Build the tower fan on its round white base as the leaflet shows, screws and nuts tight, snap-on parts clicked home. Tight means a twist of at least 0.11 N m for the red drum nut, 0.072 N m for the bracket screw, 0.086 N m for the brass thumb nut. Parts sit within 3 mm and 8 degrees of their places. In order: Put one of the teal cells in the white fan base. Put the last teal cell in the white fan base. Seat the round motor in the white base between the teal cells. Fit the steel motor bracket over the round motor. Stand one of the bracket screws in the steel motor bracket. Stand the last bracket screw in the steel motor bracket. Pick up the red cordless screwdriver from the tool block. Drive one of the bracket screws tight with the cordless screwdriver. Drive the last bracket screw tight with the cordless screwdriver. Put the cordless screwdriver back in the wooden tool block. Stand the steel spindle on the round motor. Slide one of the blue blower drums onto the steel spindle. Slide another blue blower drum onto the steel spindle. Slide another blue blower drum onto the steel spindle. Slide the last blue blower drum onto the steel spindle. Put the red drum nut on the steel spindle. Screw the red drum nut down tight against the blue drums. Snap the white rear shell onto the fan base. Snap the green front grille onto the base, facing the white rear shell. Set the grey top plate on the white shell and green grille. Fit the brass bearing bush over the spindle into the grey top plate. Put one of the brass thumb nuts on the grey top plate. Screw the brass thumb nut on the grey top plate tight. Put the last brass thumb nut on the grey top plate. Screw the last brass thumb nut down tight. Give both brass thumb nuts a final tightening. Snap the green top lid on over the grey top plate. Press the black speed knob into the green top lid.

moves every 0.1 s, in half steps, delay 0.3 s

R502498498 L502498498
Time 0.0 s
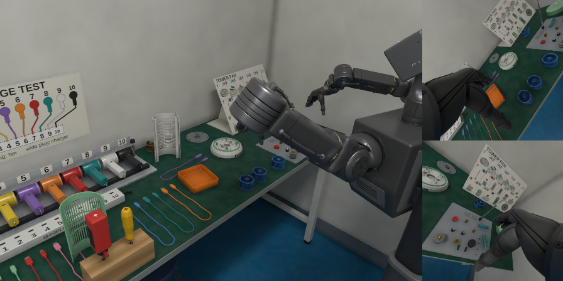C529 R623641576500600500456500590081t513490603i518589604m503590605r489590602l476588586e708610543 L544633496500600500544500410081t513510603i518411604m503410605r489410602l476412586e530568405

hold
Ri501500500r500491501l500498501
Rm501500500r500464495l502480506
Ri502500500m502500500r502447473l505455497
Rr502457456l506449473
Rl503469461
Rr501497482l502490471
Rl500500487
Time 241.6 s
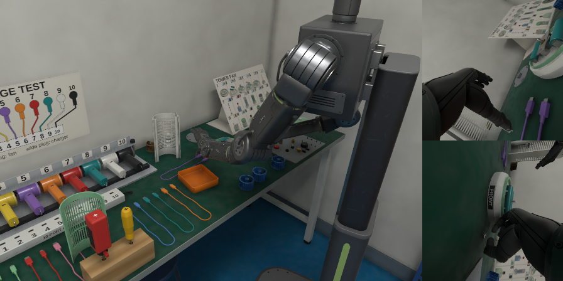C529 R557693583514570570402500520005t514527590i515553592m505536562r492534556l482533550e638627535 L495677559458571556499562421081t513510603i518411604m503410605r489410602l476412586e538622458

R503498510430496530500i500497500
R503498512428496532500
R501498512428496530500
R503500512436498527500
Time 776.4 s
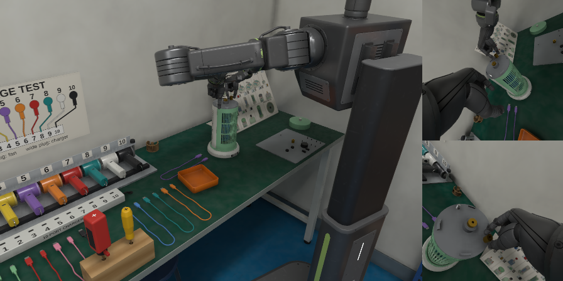C529 R532634591498600500417499556000t503530605i523545606m506537564r492535556l482534550e623563588 L516624546501600501498501400023t513485604i513436605m506463562r492467555l482467550e483563456

Rt507503499i497496498
Rt507503499i496496498
Rt508503499i496496498
Rt508504499i496496498
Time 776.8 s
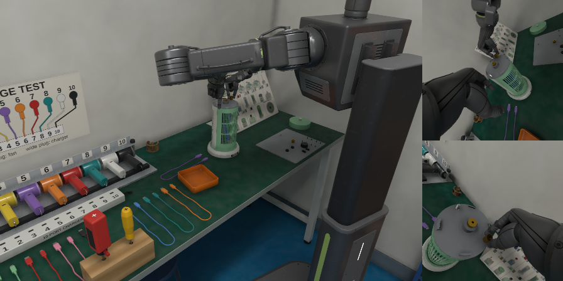C529 R532634591498600499417499556000t505530605i520546607m506537564r492535556l482534550e623563588 L516624546501600501498501400023t513485604i513436605m506463562r492467555l482467550e483563456

Rt508506498
Rt508507498
Rt505500500i498502500
Rt504498500i498505500
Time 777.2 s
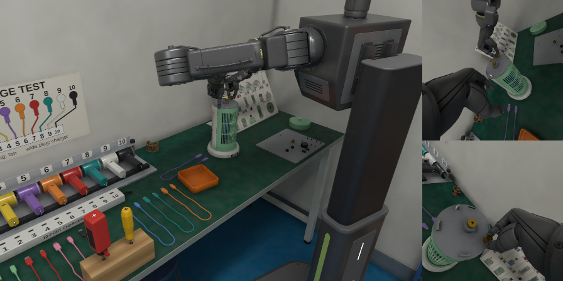C529 R531634592498600500417499556003t508526605i515546606m506537564r492535556l482534550e623563588 L516624546502600501498501400023t513485604i513436605m506463562r492467555l482467550e483563456

Rt504496500i499506500
Rt501497500i501505500
Rt495499500i505503500
Rt490502500i509500499
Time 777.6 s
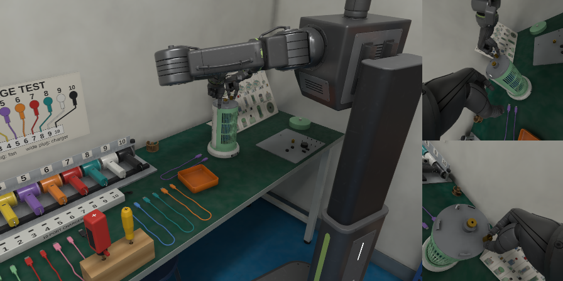C529 R532634591498600500417499556007t512524605i513549607m506537564r492535556l482534550e623563588 L516624546501600501498501400023t513485604i513436605m506463562r492467555l482467550e483563456

Rt489505500i510498499
Rt493506500i506497499
Rt499507500i501497499
Rt505508499i498496498
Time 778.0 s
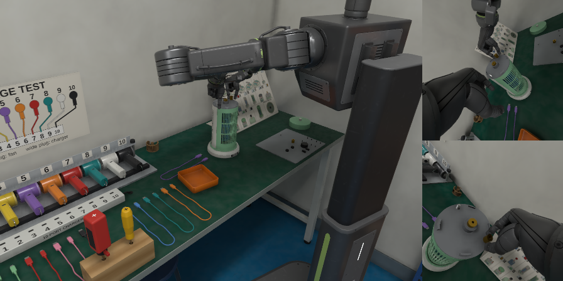C529 R532634591498600499417499556007t506523605i520548607m506537564r492535556l482534550e623563588 L516624546501600501498501400023t513485604i513436605m506463562r492467555l482467550e483563456

Rt506508499i496495498
Rt506504499i497497499
hold
Rt507503499i498497498
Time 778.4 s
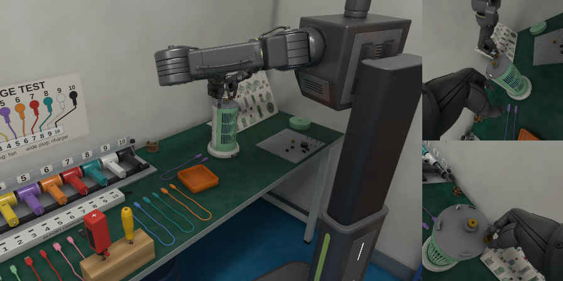C529 R531634591498600499417499556000t503530605i522543606m506537564r492535556l482534550e623563588 L516624546501600501498501400023t513485604i513436605m506463562r492467555l482467550e483563456

Rt508503499i497497498
Ri496497498
Rt508505499i496497498
Rt508506499i496497498
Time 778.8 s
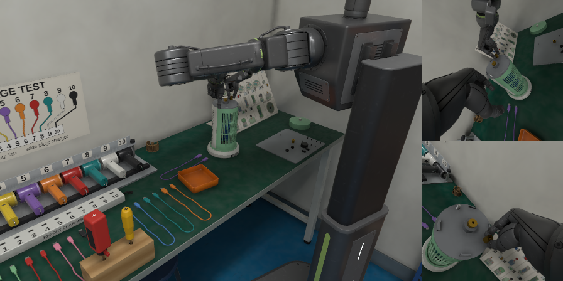C529 R531634591498600499417499556000t505529605i520544606m506537564r492535556l482534550e623563588 L516624546501600501498501400023t513485604i513436605m506463562r492467555l482467550e483563456

Rt508507498
hold
Rt504500500i499503500
Rt503497500i499506500
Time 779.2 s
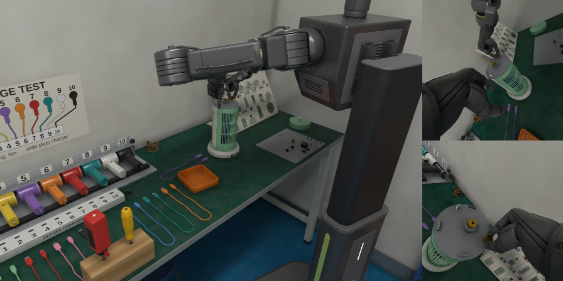C529 R531634591498600499417499556004t509525605i515546606m506537564r492535556l482534550e623563588 L516624546501600501498501400023t513485604i513436605m506463562r492467555l482467550e483563456

Rt501497500i499506500
Rt497498499i503504499
R502500498t491501499i508502499
Rt489504500i511498499
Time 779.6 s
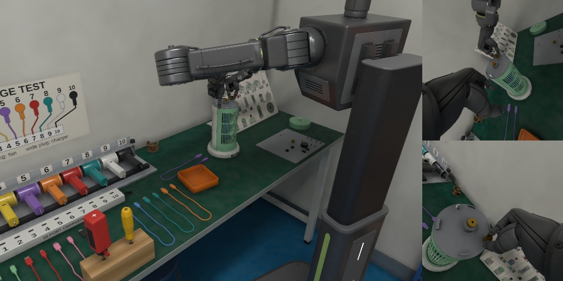C529 R532634592498600500417499556007t513524605i513548607m506537564r492535556l482534550e623563588 L516624546501600501498501400023t513485604i513436605m506463562r492467555l482467550e483563456

Rt492506500i508496500
Rt497506500i502494499
Rt503507500i497493499
Rt506507499i496492498
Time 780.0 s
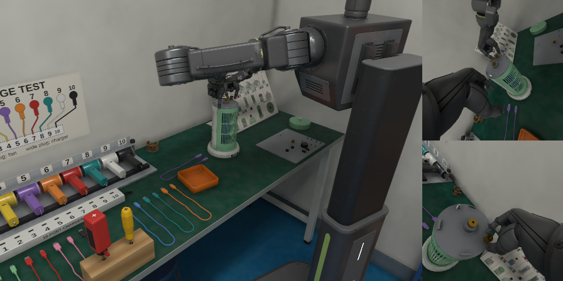C529 R532634591498600499417499556007t504524605i522550606m506537564r492535556l482534550e622563588 L516624546501600501498501400023t513485604i513436605m506463562r492467555l482467550e483563456

Rt506504500i496495499
Rt506503500
hold
Rt506504499i497496498
